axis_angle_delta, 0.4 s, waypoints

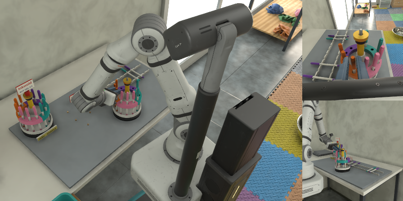R 402 95 171, 30 -83 -47, -94 -35 0, 16. Base. Camera -361 610 1033, 51 -49 -70, -64 -76 6

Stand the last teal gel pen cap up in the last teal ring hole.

position: -0.3 3.3 1.6; rotation: 0.45 0.69 0.56 4.3; gripper: 2.2
base: 0.0 0.0 0.0
